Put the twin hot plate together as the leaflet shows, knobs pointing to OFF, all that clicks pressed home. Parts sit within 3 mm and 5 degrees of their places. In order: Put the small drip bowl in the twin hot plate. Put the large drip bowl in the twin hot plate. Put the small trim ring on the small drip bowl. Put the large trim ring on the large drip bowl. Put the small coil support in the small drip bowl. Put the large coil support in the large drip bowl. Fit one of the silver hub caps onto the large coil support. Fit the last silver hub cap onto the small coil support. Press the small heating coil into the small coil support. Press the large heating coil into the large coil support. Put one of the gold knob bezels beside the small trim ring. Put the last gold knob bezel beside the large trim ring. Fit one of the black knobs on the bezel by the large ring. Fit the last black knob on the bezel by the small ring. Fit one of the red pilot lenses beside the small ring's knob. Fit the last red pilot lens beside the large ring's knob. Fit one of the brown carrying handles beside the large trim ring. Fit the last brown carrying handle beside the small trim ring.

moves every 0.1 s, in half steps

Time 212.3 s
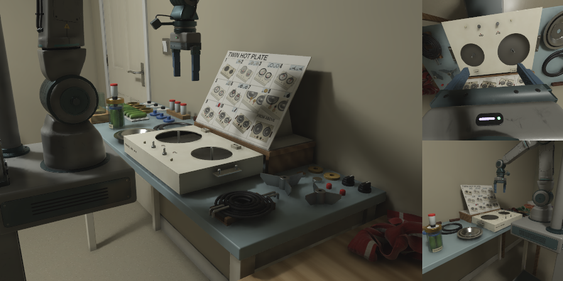C517 R482534521501600501448500586110e421444466

hold
R500502500
R500512500e500512500
R500524500e500524500
R500534500e500536500
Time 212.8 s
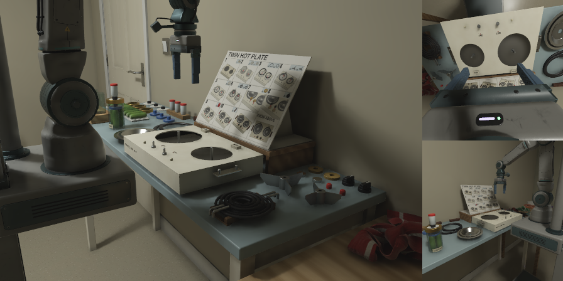C517 R482537521501600501448500586110e421446466

R500542500e500540500
R500552500e504544502
R500550500e504544502
R500544500e500542500
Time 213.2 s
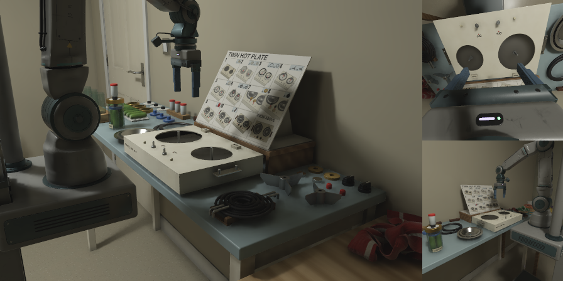C517 R482548521501600501448500586110e421455466

R500540500e500542500
R500542500e500542500
R500544500e500542500
R500540500e498542499
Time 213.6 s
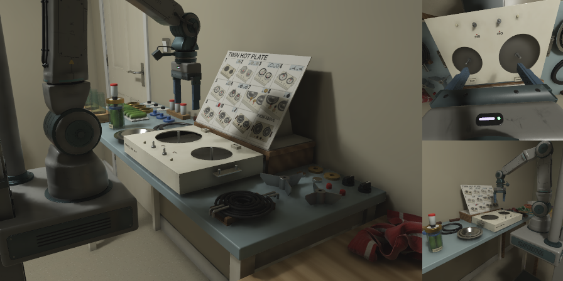C517 R482557521501600501449500586110e422464466

R500540500e498542499
R501542498e500542500
R500542500e500542500
R500542500e500542500
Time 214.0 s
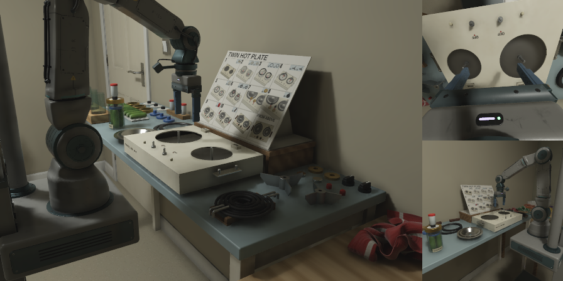C517 R482566521501600501448500586110e422473467

R500540500e498542499
R500540500e498542499
R500542500e500542500
R500542500e500542500
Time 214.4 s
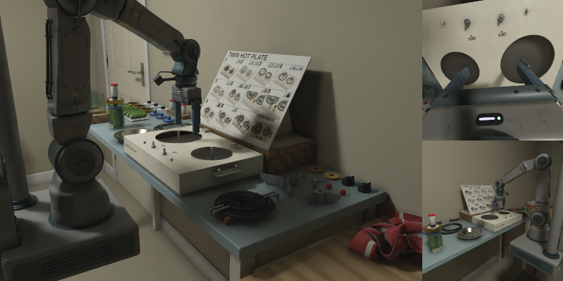C517 R482574521501600501448500586110e421482467

R501540498e498542499
R500534500e496542498
R500524500e495536496
R500512500e497520496
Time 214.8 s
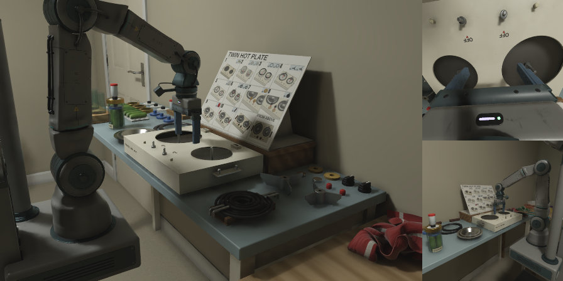C517 R482582521500600501449500586110e421491466

hold
hold
hold
hold
R496500503500500500460
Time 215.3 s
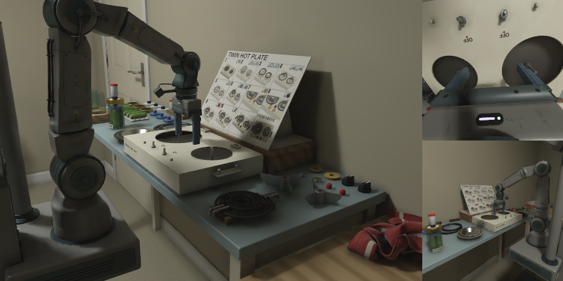C517 R482582521501600501448500586110e421491466

R485500517500500500460
R468500538500500500460
R449502562500500500460
R433502578500498500466
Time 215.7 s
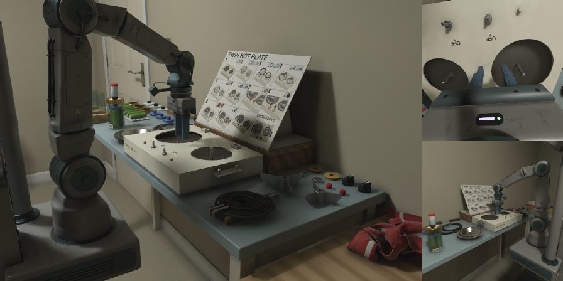C517 R476582529501600501449500586030e421492467

R422500591
R416500599500498500500
R415500601
R415502601499498502500
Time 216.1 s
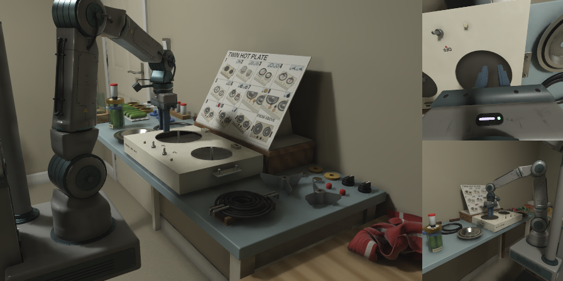C517 R459582549501600500447500585022e424492474

R415504601
R418510600500498500500
R425520588
R438532572502498501500
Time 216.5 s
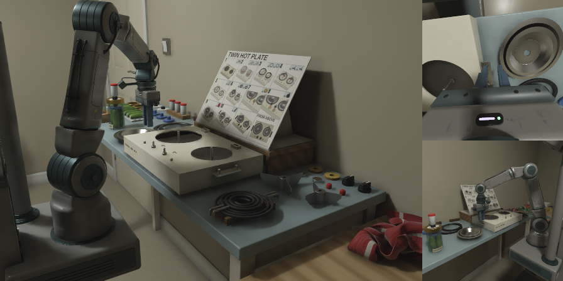C517 R441584570500600499446501584022e430496489

R460538545
R480534522
R495520506
R499508502
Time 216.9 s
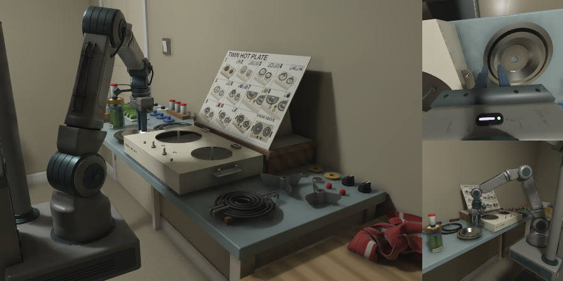C517 R436591577500600500446500584022e431499496

hold
hold
hold
R499512497
R499524497
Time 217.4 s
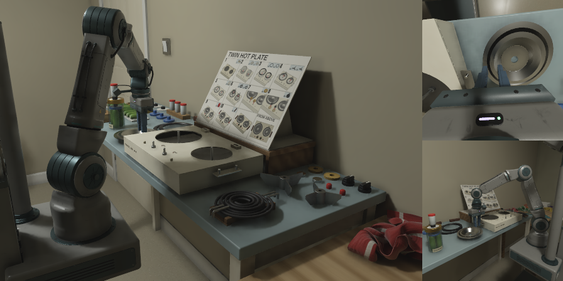C517 R436592577500600500446500584022e431499496

R499526497
R498522499
R498518499
R500512500
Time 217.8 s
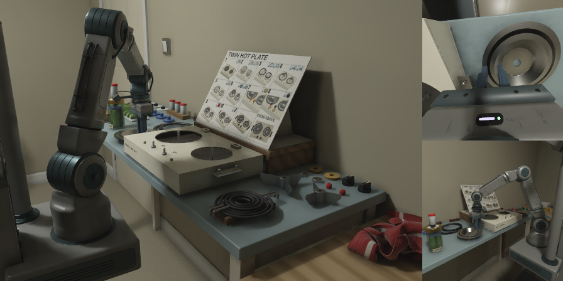C517 R435597576500600500446500584022e432500498

R500506500
hold
hold
R500504500500498500478
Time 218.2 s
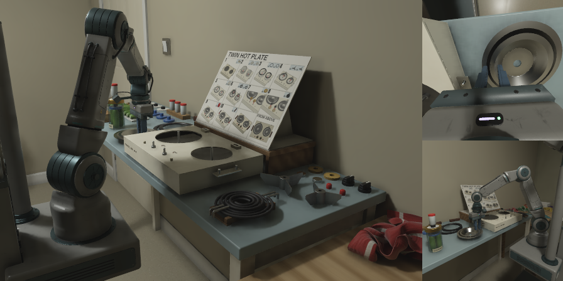C517 R435597576500600500446500584019e432500498

hold
hold
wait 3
R500482500
R501458498
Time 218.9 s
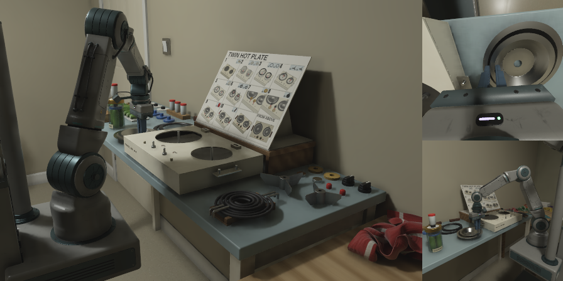C517 R435596576500600500445500584012e432500497

R504434495
R513422486
R533420465
R551426441
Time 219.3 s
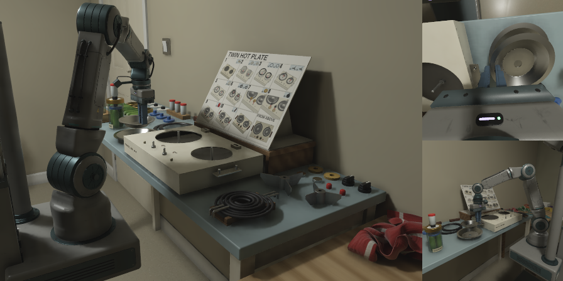C517 R439581573500600500445500584012e429496489

R567446422
R575468415
R580486410
R581496408
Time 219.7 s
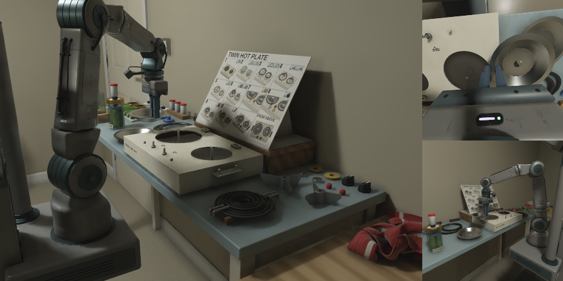C517 R454573555500600501445500584012e424493475

R581500408
R581500408
R581500408
R579500407
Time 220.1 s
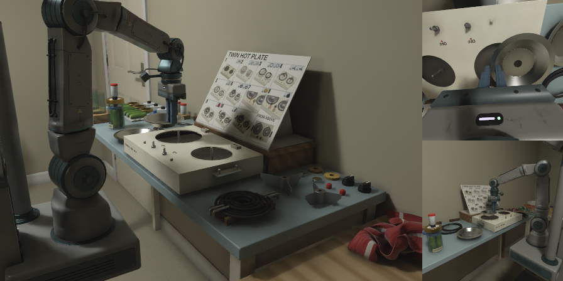C517 R471573535500600500445500584012e420492467

R580500410
R581500408
R581500408499502502500
R581500408
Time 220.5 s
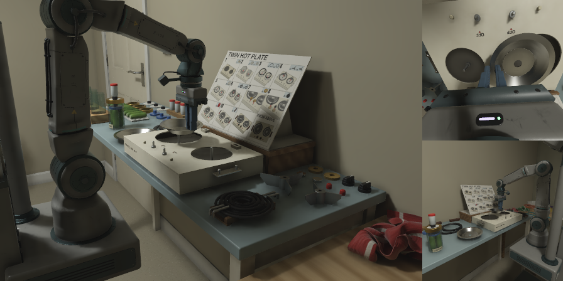C517 R488573515500600500445500584012e420491465

R580500410
R579500412
R570502421
R559506433
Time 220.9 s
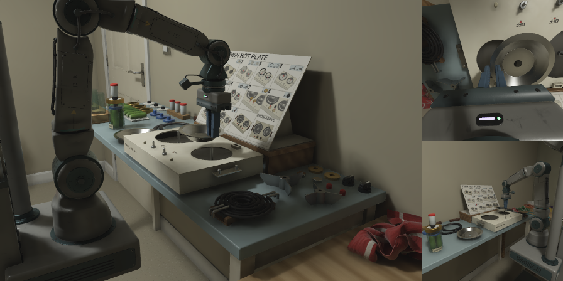C517 R504573496499600500446499584012e426492465

R542508451
R527510469
R513506486
R504502497
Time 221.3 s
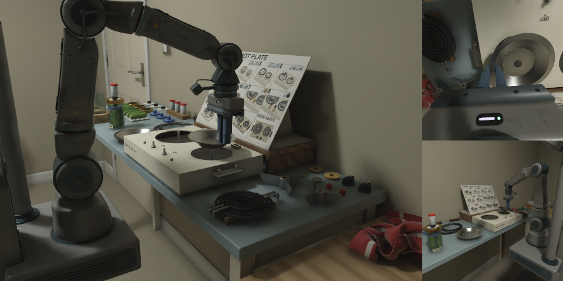C517 R510575489500600500446500584012e429492466

hold
hold
hold
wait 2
R498516499499500497500
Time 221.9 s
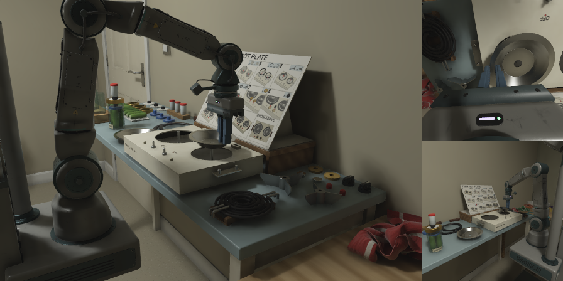C517 R510575489500600500446500584012e429492466

R499532497495500496500
R499536497495500496500
R500532500496500498500
R500528500498500499500
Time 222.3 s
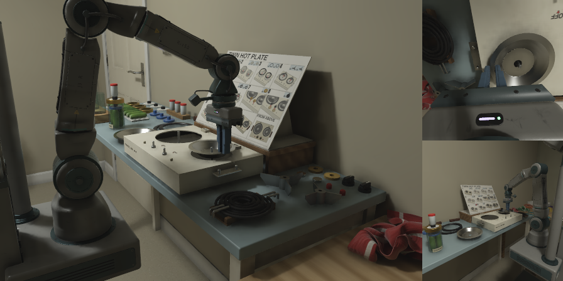C517 R510583488502600497446504584012e430492466

R500524500
R500518500
R498512499
R500506500
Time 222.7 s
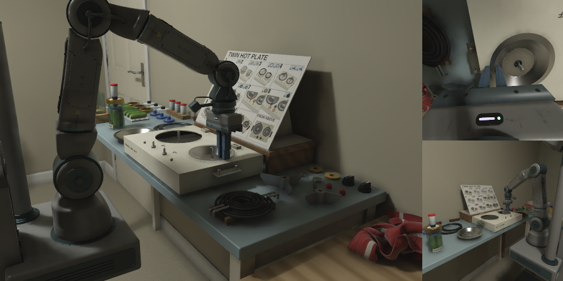C517 R510586488502600496446504584012e432493467

hold
hold
R500500500500500500510
hold
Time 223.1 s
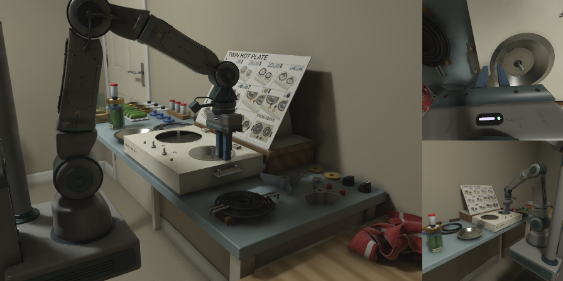C517 R510586488503600496446504584022e432493467

hold
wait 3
R500490500
R496476503
R486464515
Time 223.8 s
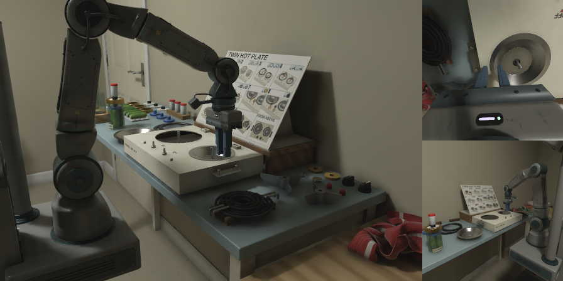C517 R510583489502600496446504584022e431493467

R470458534
R448464561
R429476581
R417488593
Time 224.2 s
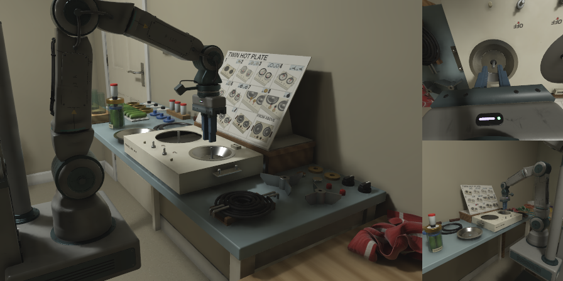C517 R498577503503600496446505584022e424492465

R414494598502500501500
R413498600
R413500600
R413500600501500503500
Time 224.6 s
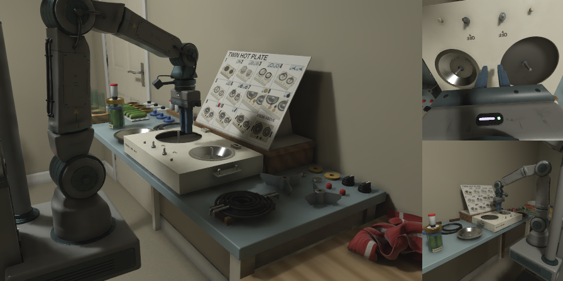C517 R479576525502600497446504584022e420491466

R413500600503500504500
R413500600504500502500
R413500600
R415502601504500502500
